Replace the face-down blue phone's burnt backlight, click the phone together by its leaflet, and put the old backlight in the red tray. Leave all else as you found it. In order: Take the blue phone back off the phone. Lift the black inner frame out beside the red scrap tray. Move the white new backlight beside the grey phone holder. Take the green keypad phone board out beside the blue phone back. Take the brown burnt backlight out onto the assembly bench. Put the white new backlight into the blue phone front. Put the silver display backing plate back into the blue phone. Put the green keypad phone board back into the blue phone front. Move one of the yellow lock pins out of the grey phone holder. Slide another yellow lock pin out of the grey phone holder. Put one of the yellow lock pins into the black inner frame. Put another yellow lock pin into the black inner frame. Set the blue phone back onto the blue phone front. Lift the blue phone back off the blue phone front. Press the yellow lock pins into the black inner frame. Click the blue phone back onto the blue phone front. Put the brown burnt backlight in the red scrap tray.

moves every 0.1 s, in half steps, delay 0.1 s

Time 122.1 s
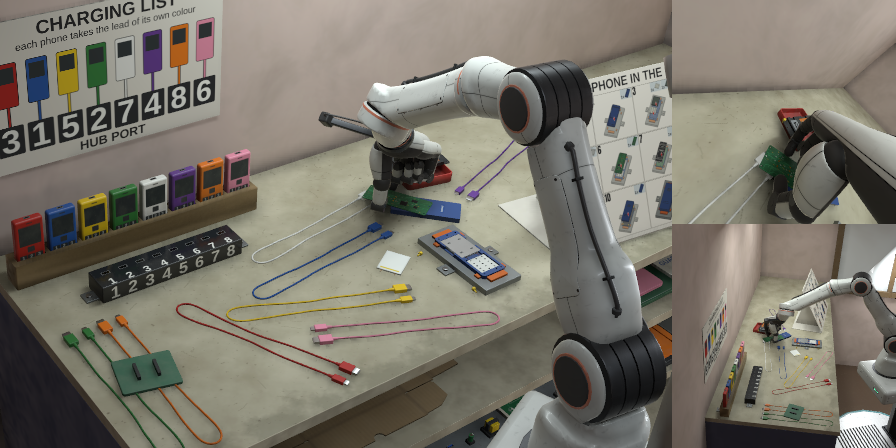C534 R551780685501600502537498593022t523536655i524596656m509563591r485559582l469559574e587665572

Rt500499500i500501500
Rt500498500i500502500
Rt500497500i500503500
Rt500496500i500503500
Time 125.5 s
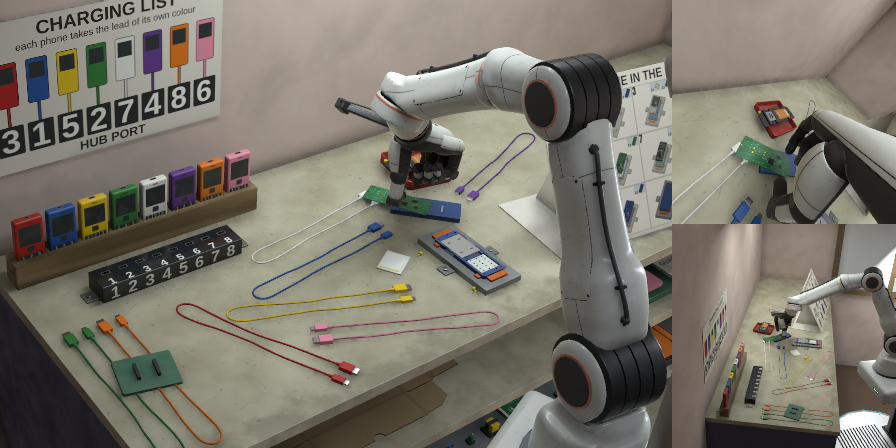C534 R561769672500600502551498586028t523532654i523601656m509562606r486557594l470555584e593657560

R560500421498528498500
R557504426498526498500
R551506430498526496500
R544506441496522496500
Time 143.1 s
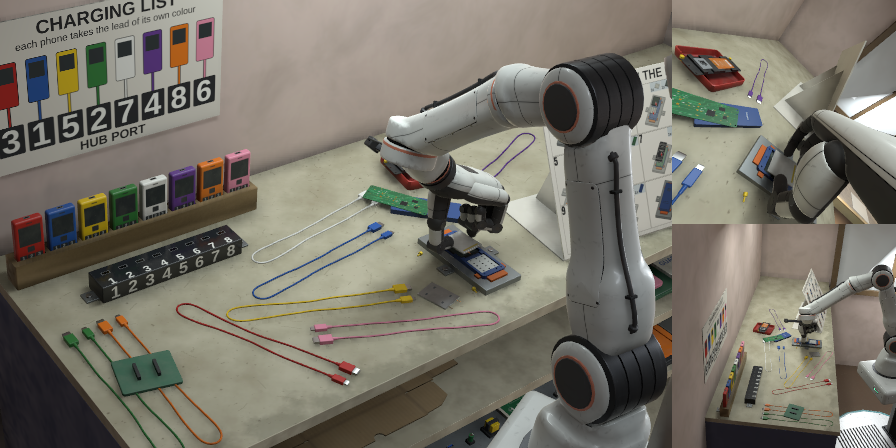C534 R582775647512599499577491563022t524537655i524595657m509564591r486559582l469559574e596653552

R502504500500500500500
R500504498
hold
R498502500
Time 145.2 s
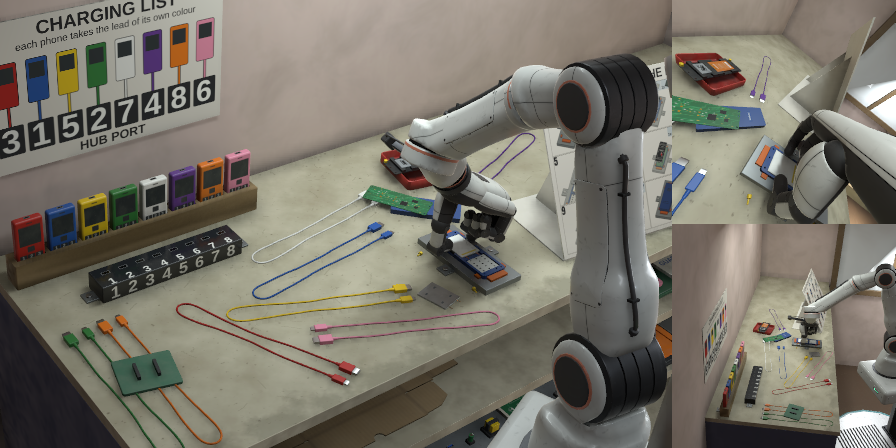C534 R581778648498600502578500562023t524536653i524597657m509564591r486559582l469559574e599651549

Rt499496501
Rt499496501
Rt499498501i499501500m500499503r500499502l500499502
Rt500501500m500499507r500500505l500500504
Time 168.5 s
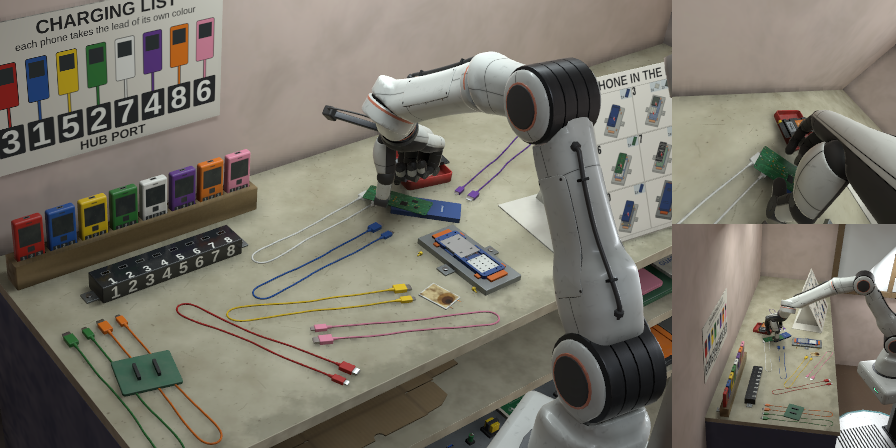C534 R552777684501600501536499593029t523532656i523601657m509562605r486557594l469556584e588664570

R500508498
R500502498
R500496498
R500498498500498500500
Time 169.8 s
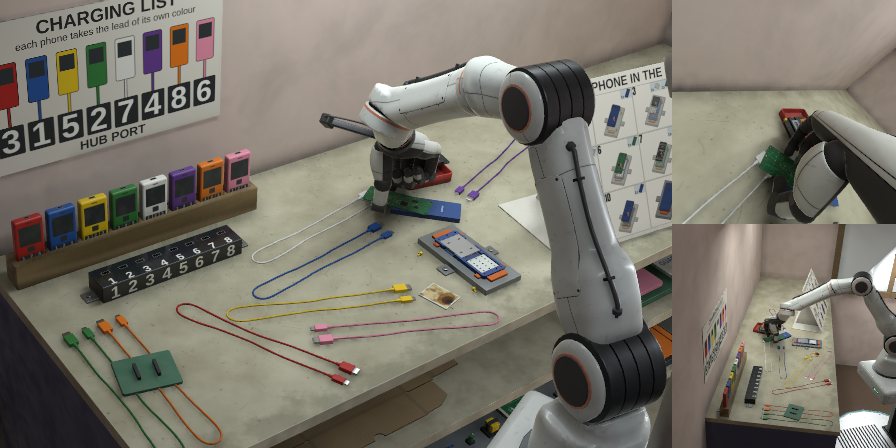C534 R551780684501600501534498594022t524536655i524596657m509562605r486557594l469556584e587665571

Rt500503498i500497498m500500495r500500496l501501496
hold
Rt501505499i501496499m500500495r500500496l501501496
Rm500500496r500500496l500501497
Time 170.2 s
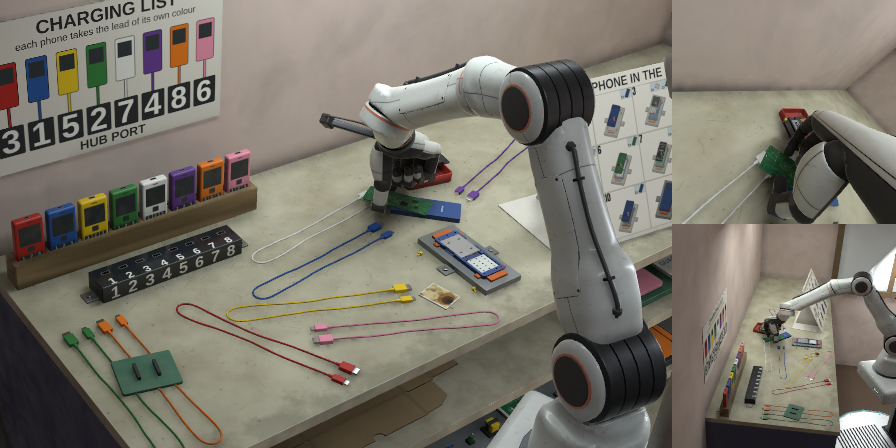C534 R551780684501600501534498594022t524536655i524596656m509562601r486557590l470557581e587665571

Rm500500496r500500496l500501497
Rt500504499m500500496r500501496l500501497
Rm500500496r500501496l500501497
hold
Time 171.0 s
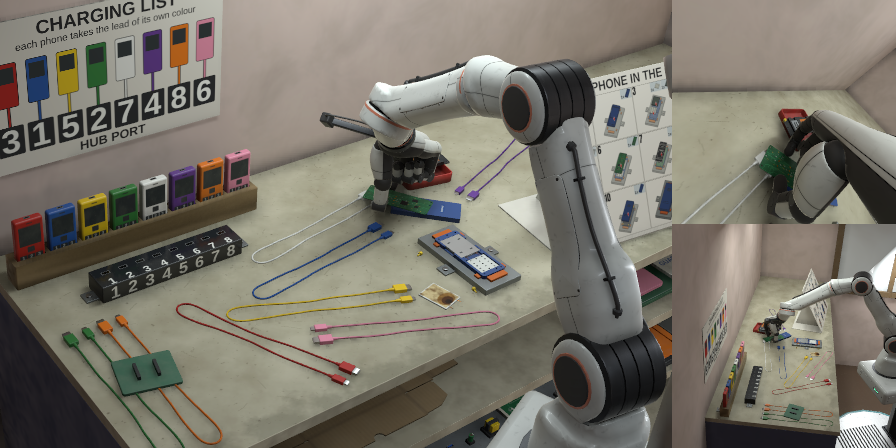C534 R551779684501600501534498594022t524536655i524596657m509563592r486559582l469559575e588665571

R500488500
hold
R502494498
hold
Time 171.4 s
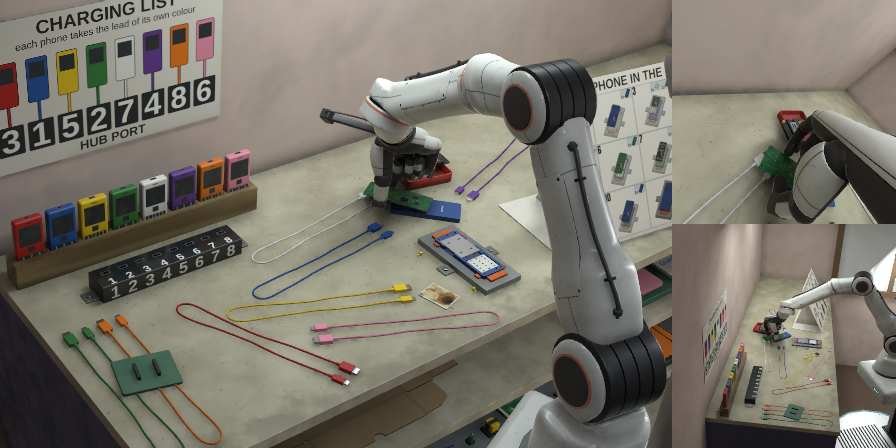C534 R551777685501600501534498594022t524536655i524596657m509563591r486559582l469559575e588664571

hold
R502484498
R504470496500502500500
R513462483500506500500
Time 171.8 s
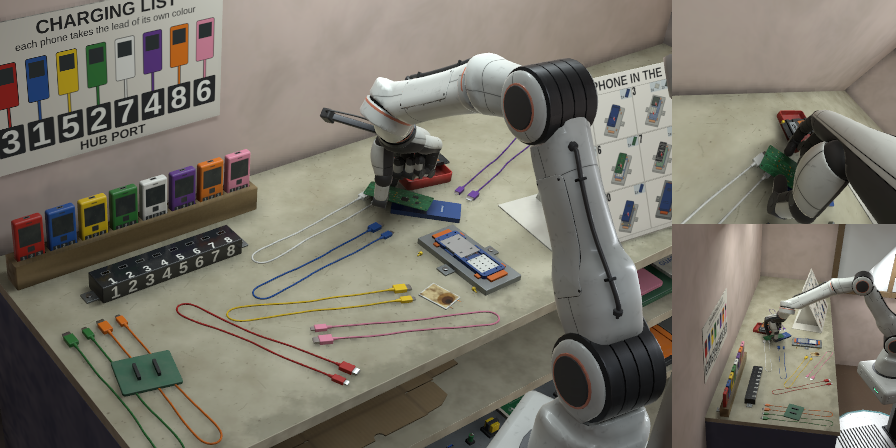C534 R551776684501600501534499594022t524536655i524596657m509563591r486559582l469559575e588664570

R526466466500512500500
R537474451500518500500
R542482445500520500500
R544488443500522500500
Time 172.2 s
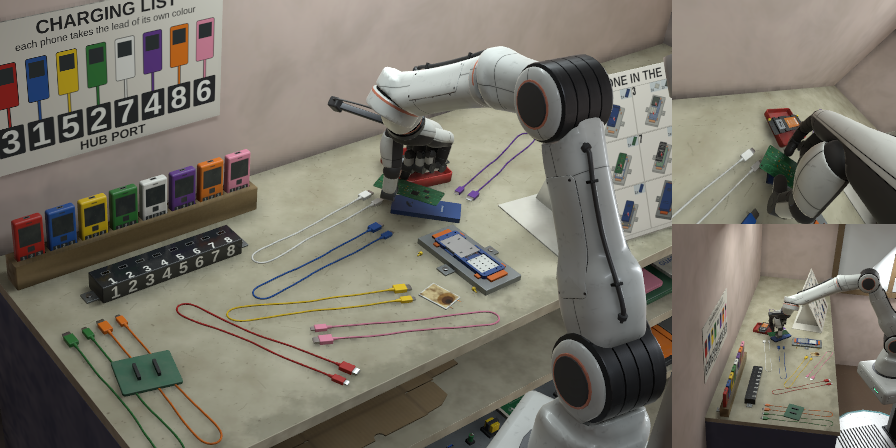C534 R556769678501600502542498591022t524536655i524596657m509563591r486559582l469559575e591659564

R548490440498522498500
R548494440498522498500
R548500440498522498500
R546506441498522498500
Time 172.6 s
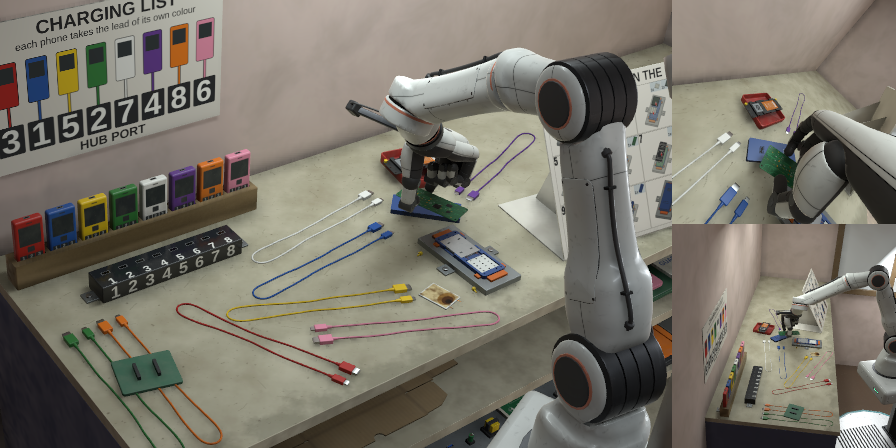C534 R566767666500600503557498582022t524536655i524596657m509563591r486559582l469559575e596654555

R544510443498522498500
R544518445498522498500
R542524445496520498500
R537524451498518498500
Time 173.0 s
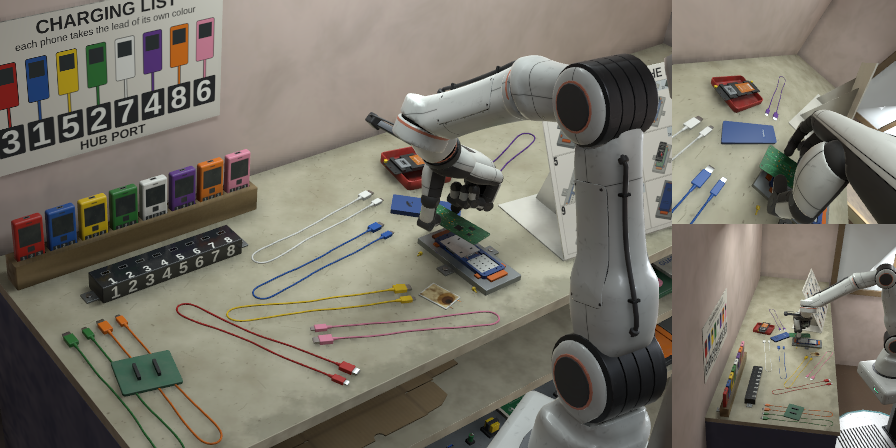C534 R576769653501600503570498572022t524536655i524596657m509563591r486559582l469559575e599651548

R531518460498516498500
R524514470498512498500
R517510481498508498500
R507504489
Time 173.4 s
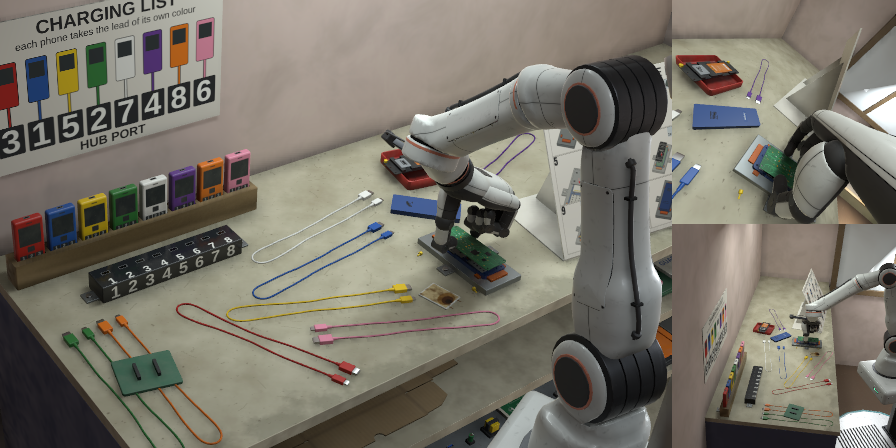C534 R583774645501600502578498563022t524536655i524596657m509563591r486559582l469559575e601650546

hold
R500498498500500500500
hold
hold
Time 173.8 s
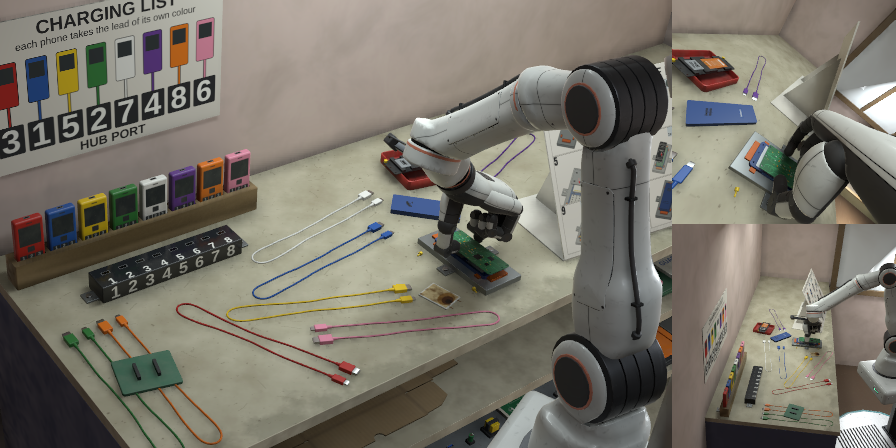C534 R584775643502600501579498562022t524536655i524596657m509563591r486559582l469559575e601650545

hold
hold
R502500500
R502500502
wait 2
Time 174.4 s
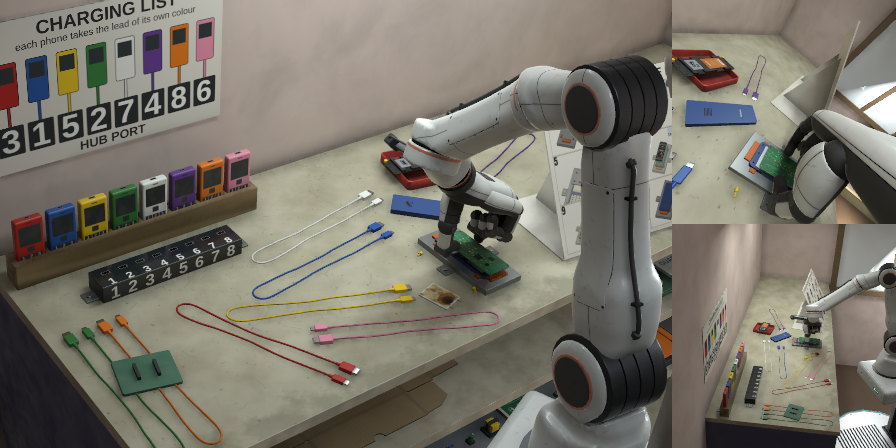C534 R584775644502600501578498562022t524536655i524596657m509563591r486559582l469559575e601650546

hold
hold
R500500498
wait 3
R496500506
R493502513
R491504513
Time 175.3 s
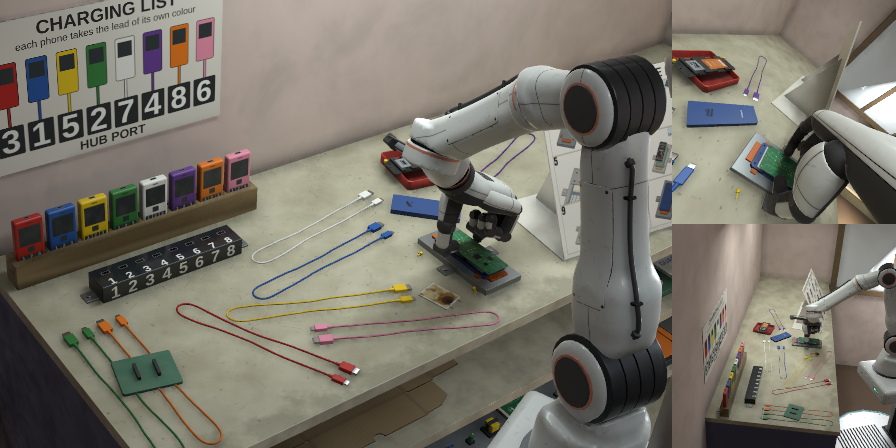C534 R583775645501600501578498562022t524536655i524596657m509563591r486559582l469559575e601650546

R494506506500500502500
hold
R500498500
R500498500
hold
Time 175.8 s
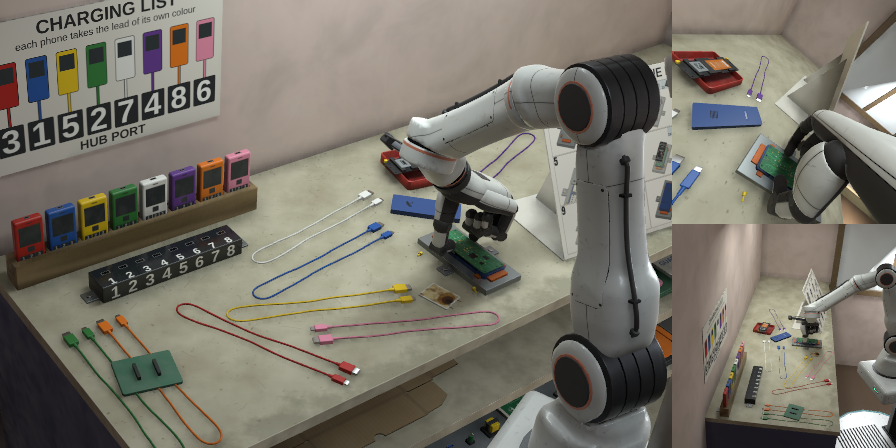C534 R582776646501600501578499562022t524536655i524596657m509563591r486559582l469559575e600651548

hold
Rt501504499i500495498r500501499
hold
hold
hold
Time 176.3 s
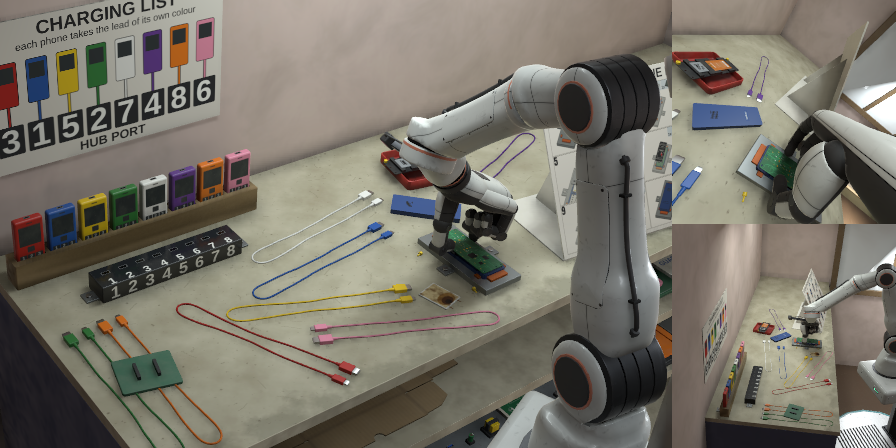C534 R582776646501600501578499562022t524536655i524596657m509563591r486560582l469559575e600651548

R502500500
R502500500500500498500
hold
hold
hold
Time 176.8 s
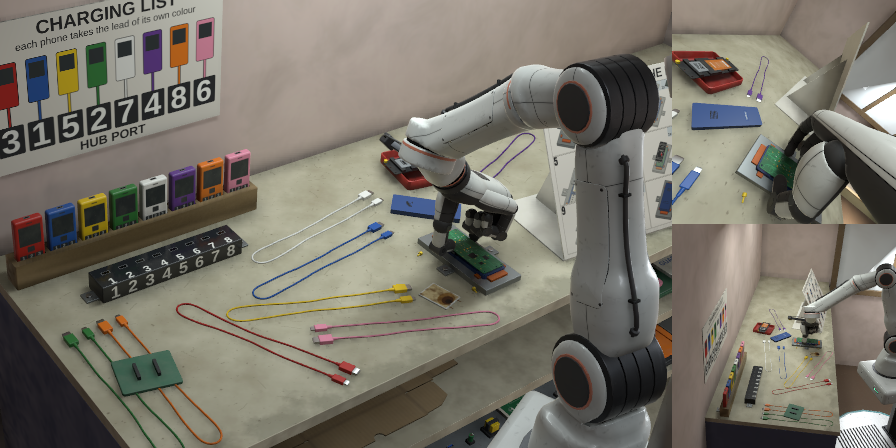C534 R582776646502600501578498562022t524536655i524596657m509563591r486560582l469559574e599651549

R502500498502498502500
R502500498502496502500
hold
hold
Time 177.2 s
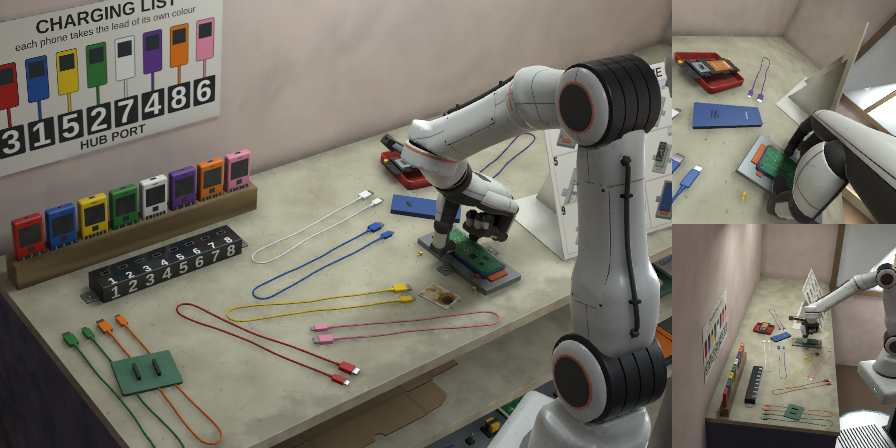C534 R582776646501600502577498563022t524536655i524596657m509563591r486560582l469559574e600651548

hold
R500500500498498500500
hold
R502502500
hold
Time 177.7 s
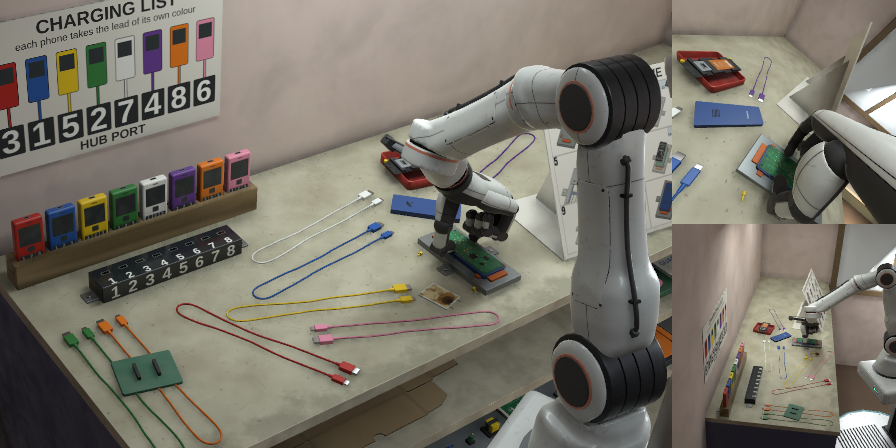C534 R582777646501600501577499564022t524536655i524596657m509563591r486560582l469559574e600651548

hold
R500500500
hold
R500502500
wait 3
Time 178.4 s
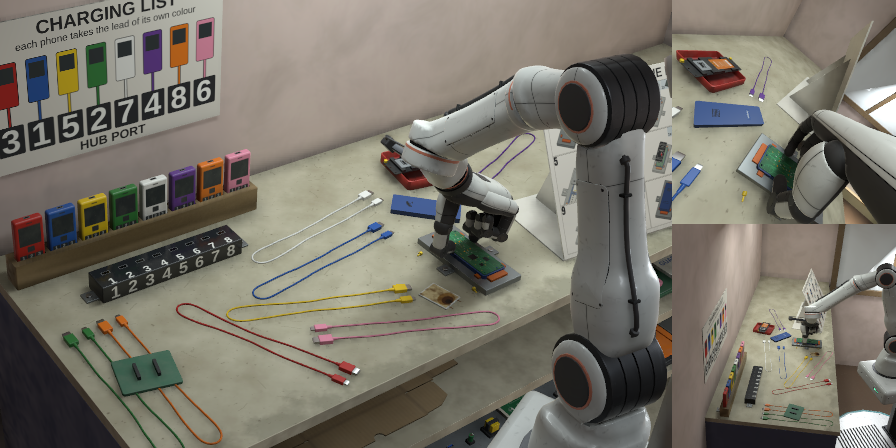C534 R582777646501600501577499564022t524536655i524596657m509563591r486560582l469559574e600651549

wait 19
Rt500503500i501496499
Rt500501500i500499500
Rt500499500i500501500
Rt500498500i500502500
Rt500497500i500503500
Rt500497500i500503500
Rt499496502i499503500
Rt499498500i499503500m500499505r500499503l500499502
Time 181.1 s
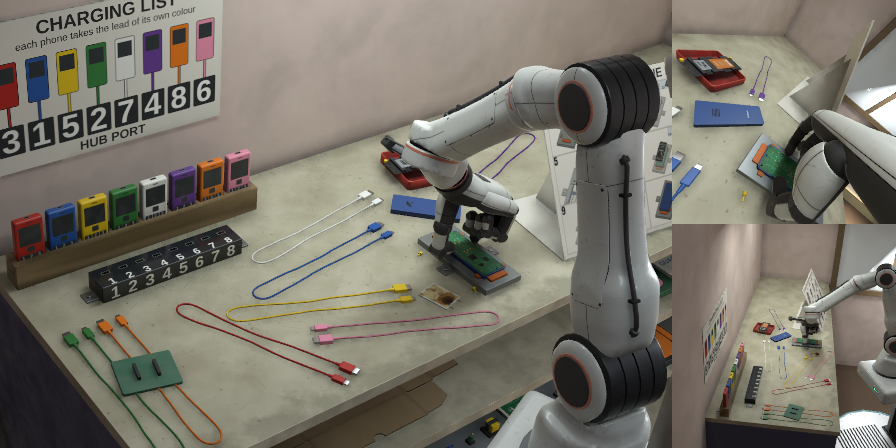C534 R583777646501600501577499564026t524533655i524599657m509563591r486560582l469559574e600651549

Rm500499508r500500505
Rm500499510r500499506l501497505
Rm500500508r500500505l501499504
Rm500500505
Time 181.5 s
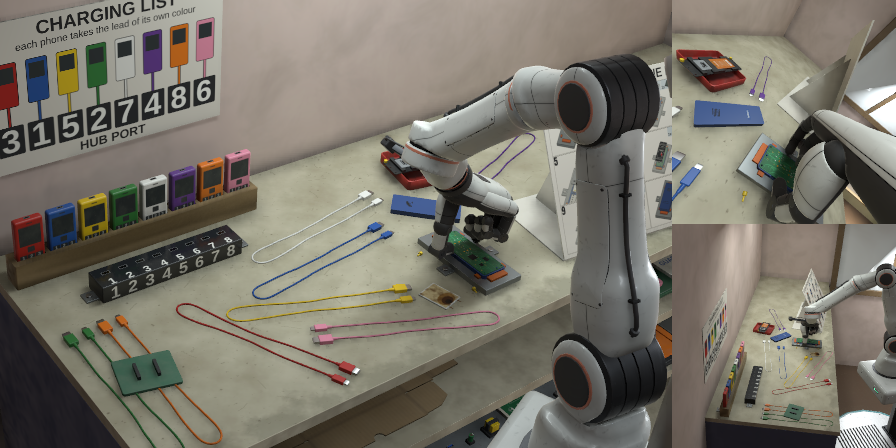C534 R582777646501600501577499564029t523532655i523602657m509562600r486559587l469557577e600651549

Rm500500503r500500503l500500502
Rr500500503l500500502
Rr500499502l500500502
Rr500499502l500500502
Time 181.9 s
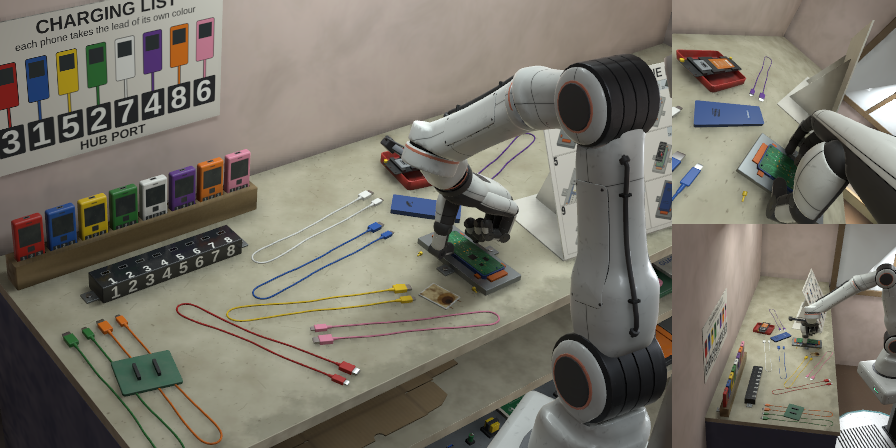C534 R582777646501600501577499564029t523532655i523602657m509561605r486559591l469556581e600651549

Rl501500502
Rr500499502
Rr500499501l501499501
R500496498
R502488498
R504478494
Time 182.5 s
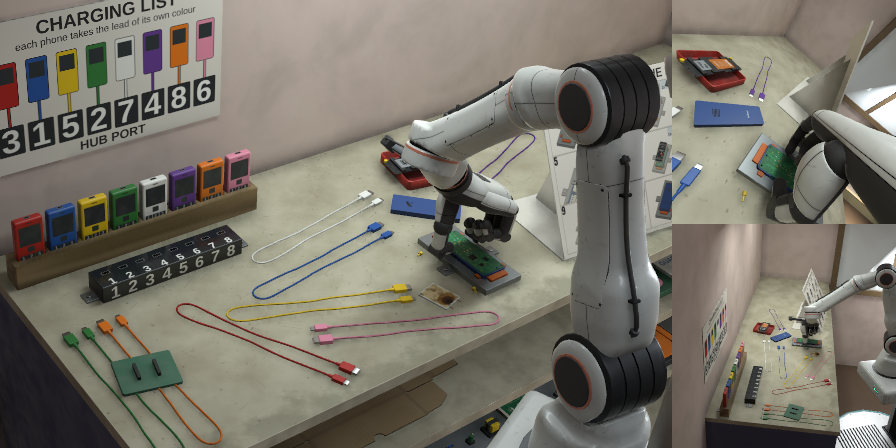C534 R582777646501600501577499564029t523532655i523602657m509561605r486557594l470555584e600651548

R513476481
R524478466500502498500
R535482451
R538486445500502500500
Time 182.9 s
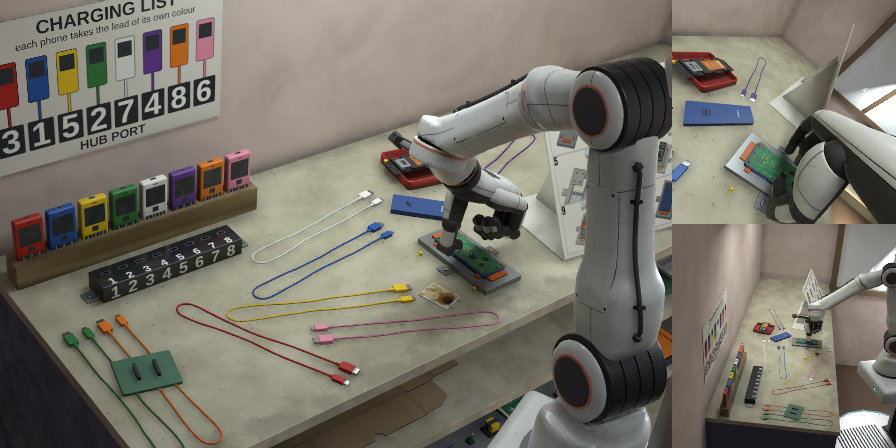C534 R586772641501600501577498563029t523532655i523602657m509561605r486557594l470555584e603649543

R538488447
R533490455498502500500
R524492466
R514494477
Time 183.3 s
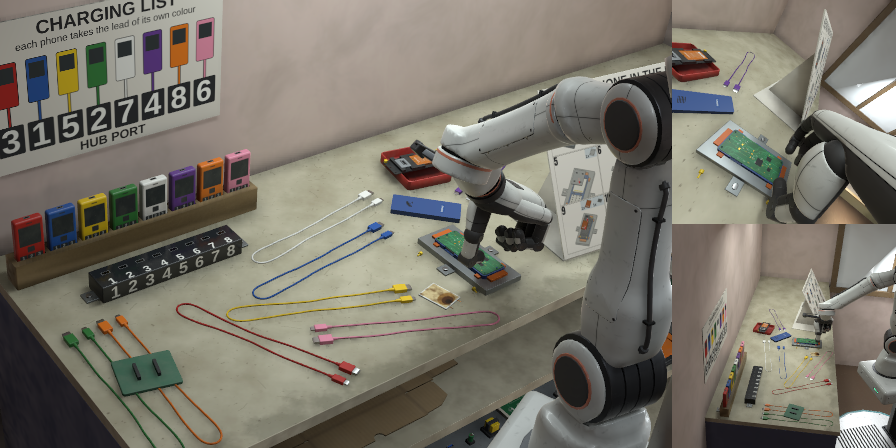C534 R594770631501600501578499563029t523532655i523602657m509561605r486557594l470555584e610646531

R507498489500502498500
hold
hold
hold
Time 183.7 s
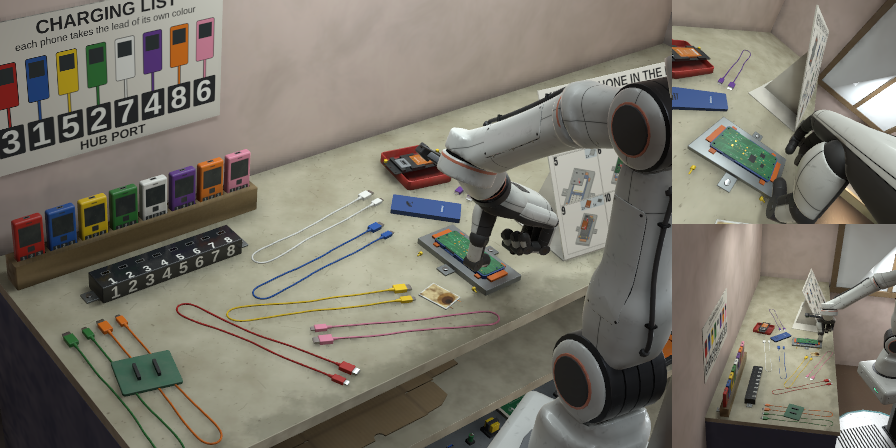C534 R595769629501600502579498562029t523532655i523602657m509561605r486557594l470555584e611646528

hold
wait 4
R486496505500514500500t501509500i501494500
R475496510500530500500t501514500i501489500
R467496512498536500500t501513500i502489500
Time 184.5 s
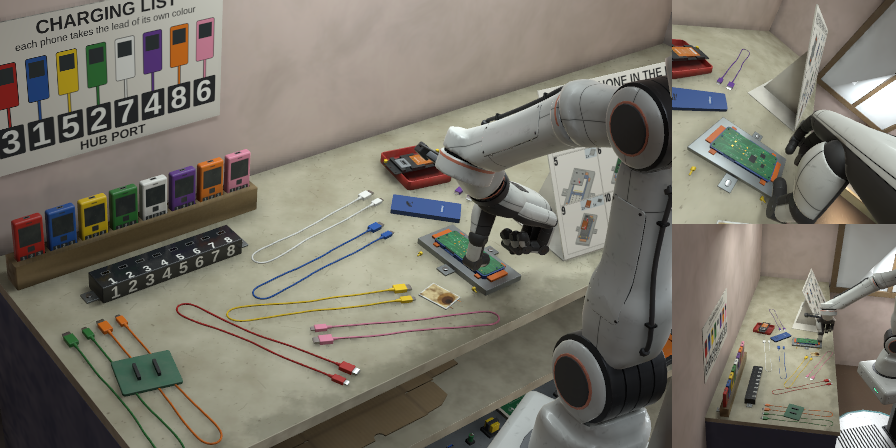C534 R594769629501600501581498559026t524534655i523600657m509562605r486557594l470555584e610646530

R469498510498534500500t500502500i501497500
R469496512500534500500t500500498i501496497m500500498r500500498l500500499
R471496512500534500500t500494500i500497500m500501500r499500500l500500501
R469498512498536500500t500501500i500496500m500500501r500500501l500500501
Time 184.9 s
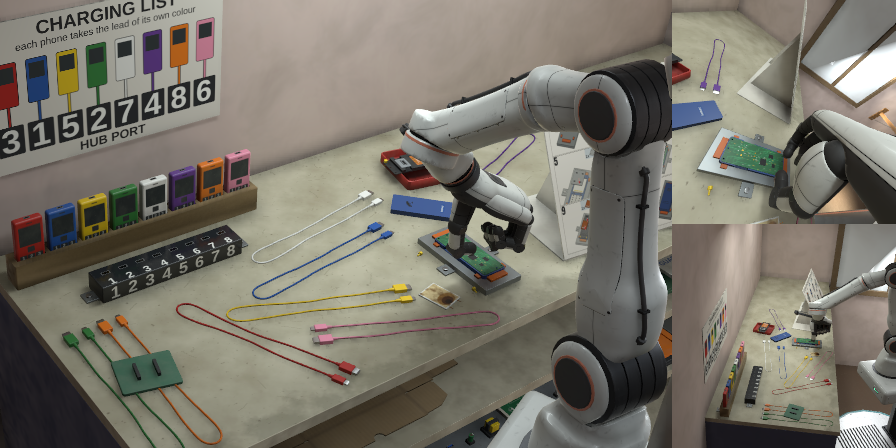C534 R587768632502600501594498535012t524543654i525591656m509562605r486557594l470555584e603648541

R467500512498536500500t500504501i500497501r500500501
R467500512498534500500t500506500
R467500510500534502500t501506498i501494498m500500498r500500498l501500498
R467502512500534502500t500501500i500499500m500501500r500500499l501500500
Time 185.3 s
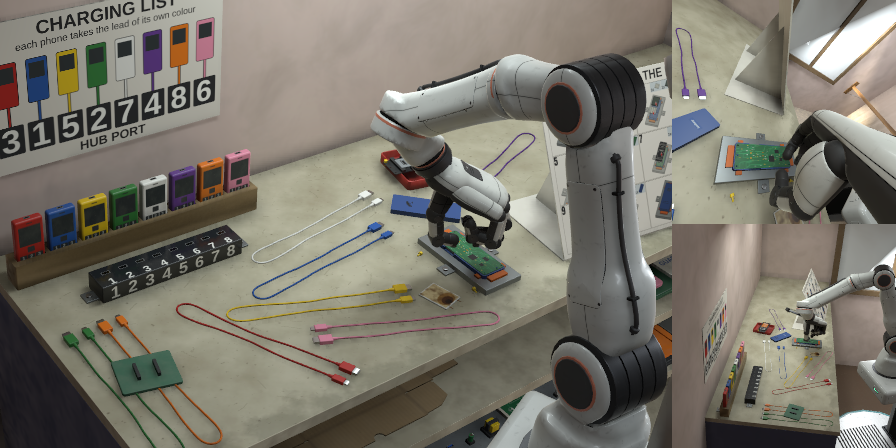C534 R580768634502600500600498508007t524546655i525587657m509561605r486557594l470555585e595653551

R469504512498534500500t500502499i500496499m500500499l500500499
R469510512498534500500t499499501i499502501m500500501r500500501l500500501
R471514512500534502500t500499501
R471518512500534502500
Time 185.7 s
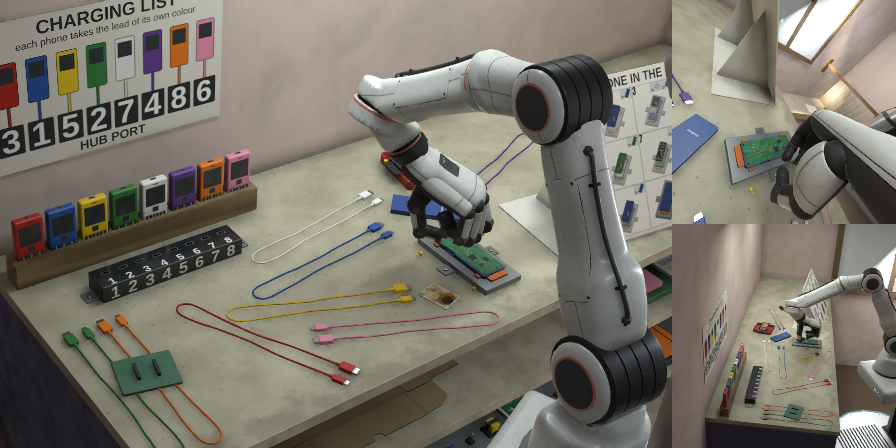C534 R573769637503600500598497482003t524548654i525584656m509561604r486557593l470555584e588659561

R471520512500534502500
R469522510500534502500
R473522510500532500500
R477518510500528502500
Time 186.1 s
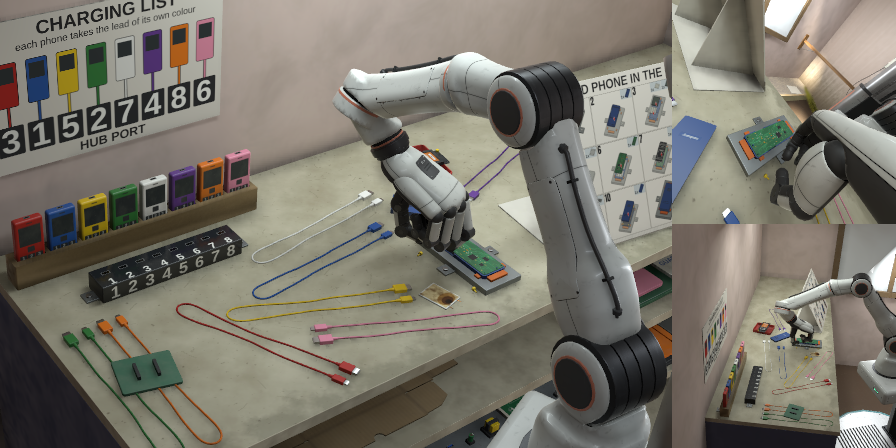C534 R566774640502600499590498456005t525547655i525586656m509562605r486557594l470555585e583667571

R482516507500522502500
R492508503500512502500
hold
hold
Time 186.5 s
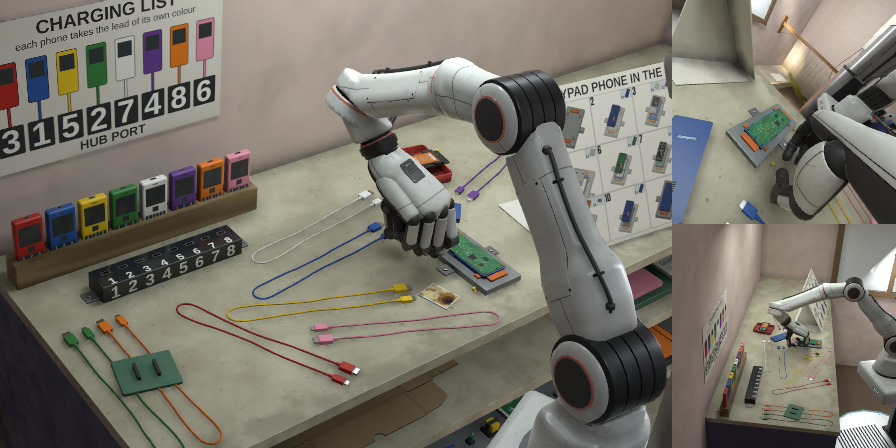C534 R562778641502600498581497441005t525547655i525586656m509562605r486557594l470555585e580672577

hold
hold
hold
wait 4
R509508507500506500500
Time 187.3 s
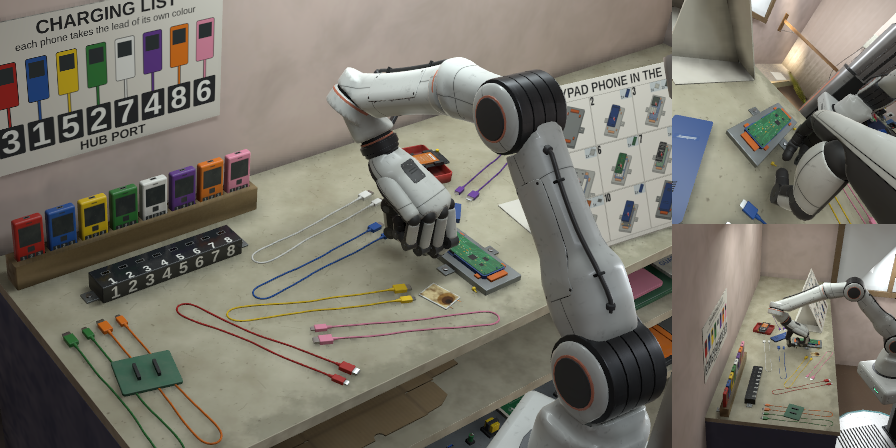C534 R562777641501600499581498441005t525547655i525586656m509562605r486557594l470555585e581672577

R515516515500510500500
R515520511500508500500
R508518503
hold
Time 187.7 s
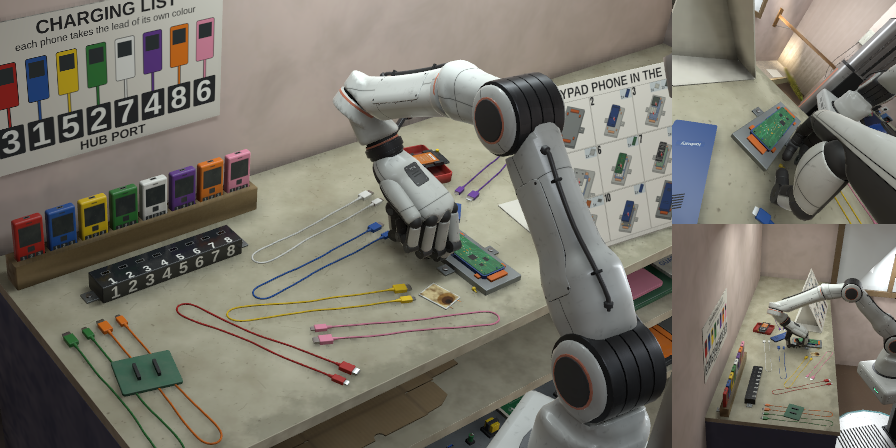C534 R564781644502600498578498437005t525547655i525586656m509562605r486557594l470555585e581675580

hold
hold
Rt500503500i500498501
R502500500t500506500i501496501
Ri501495500
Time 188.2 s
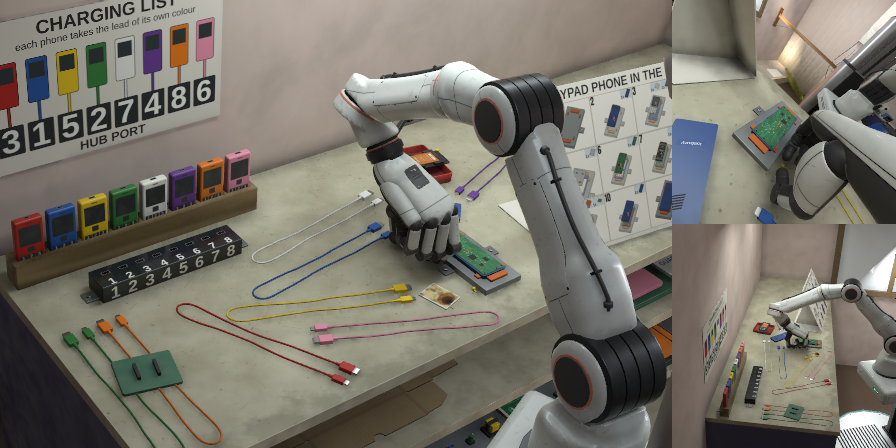C534 R564782644502600499578498437003t525549655i525585657m509562605r486557594l470555585e581675580

Rt500504500i501495500
R500500498t500503500i500495500
Rt500503500i500496501
Rt500504500i500496501
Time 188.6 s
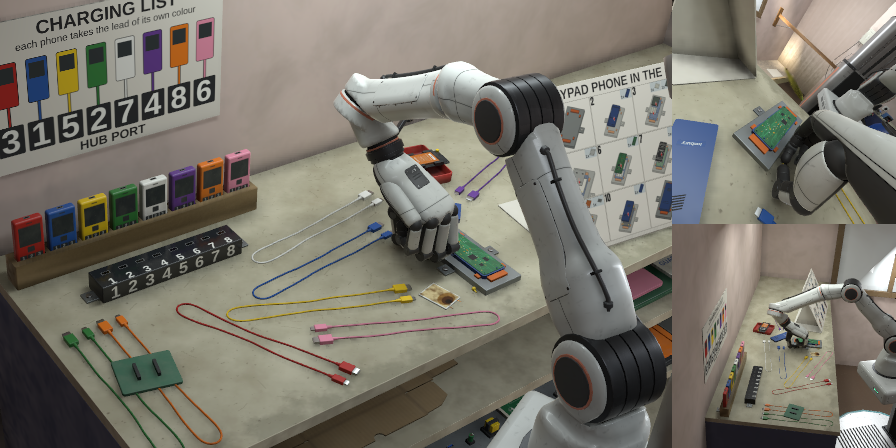C534 R564782644502600499578498437000t525554655i526578656m509561605r486557594l470555585e581675580

Rt500504499i500496500
Rt500500499i500499499
Rt500502498i500497498m500500497r500501497l501501497
Ri501497498m500499495r500500496l501501496
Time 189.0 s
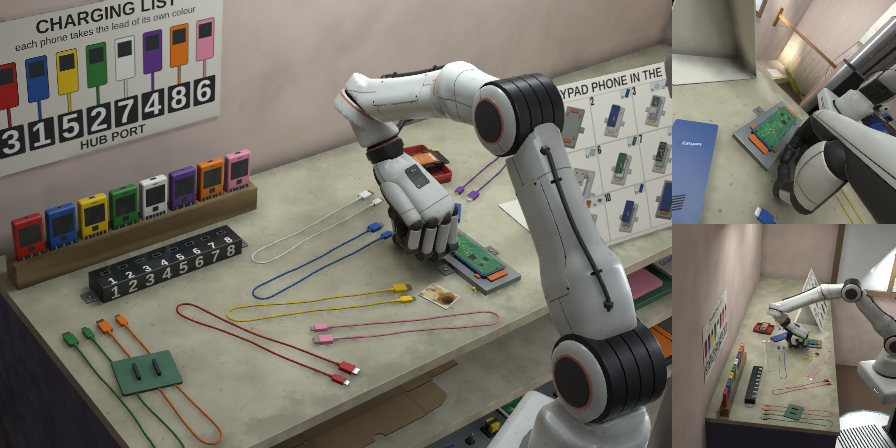C534 R564782644502600499578498437000t524556655i526577657m509561605r486557594l470555585e581675580

Rt501503499m500500495r500500496
Rm500500495r500500496l501501496
Rm500500495r500500496
Rm500500496r500501496l500501497
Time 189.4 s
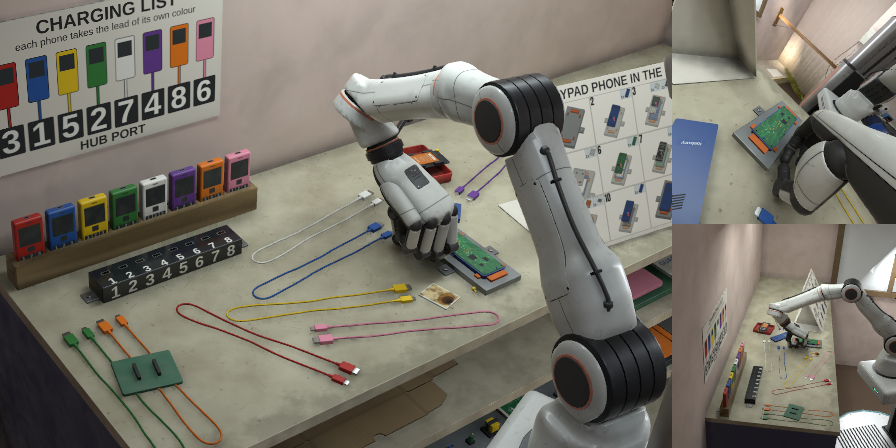C534 R564782644502600499578498437000t525556654i527577656m509561598r486557588l470557579e581675580

Rm500500496r500501496l500500497
R502496500m500501497r500501496l500501497
R502494500
R500490498m500502498r499502498l500501498
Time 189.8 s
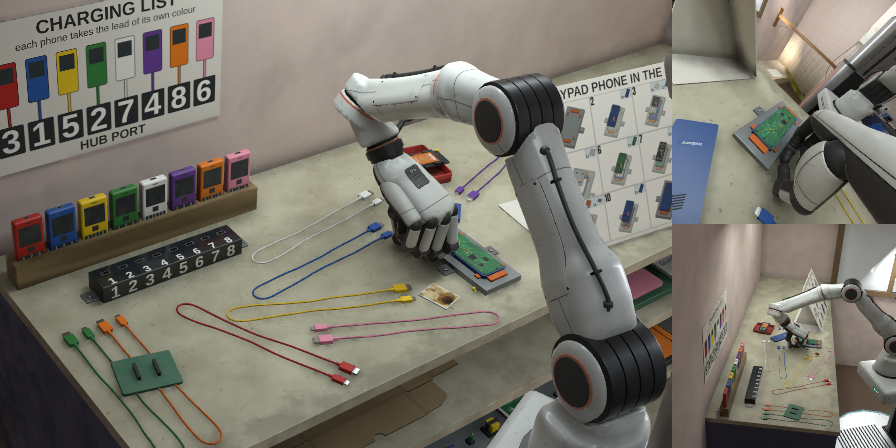C534 R564782644502600499578498437000t525556655i527577656m509562593r486558583l470558575e581675580

R500484498
R502482498
R502482498
R502484498
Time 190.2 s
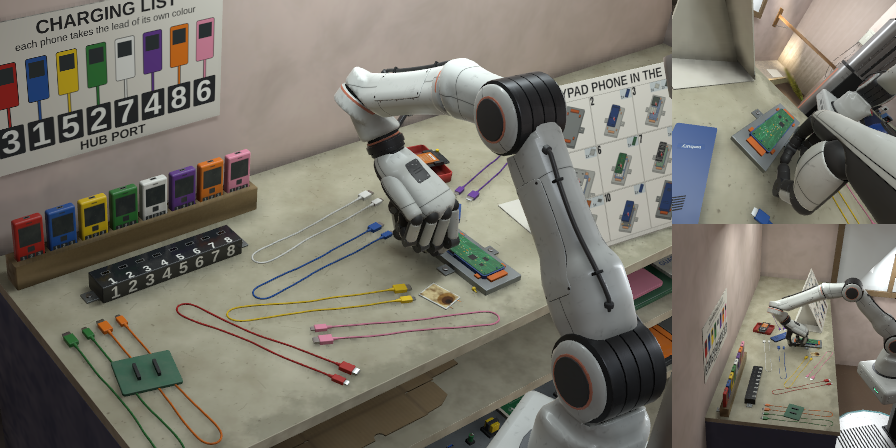C534 R564779644501600499578498437000t525556655i527577656m509564592r486560582l469559574e581674579

R500486498
hold
R502496500
R502498500
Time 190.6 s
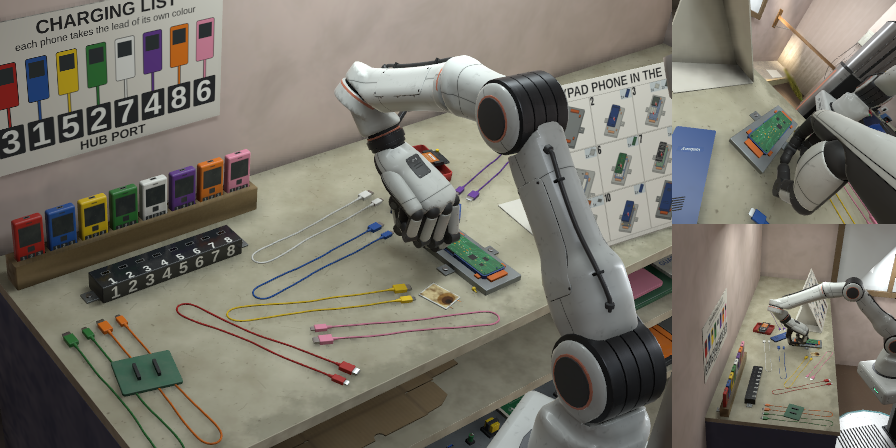C534 R564777644501600499578498437000t525556655i527577656m509564592r486560582l469559574e582673579

hold
hold
R500498494500486500500
R497498492500470500500
R495496492502462500500
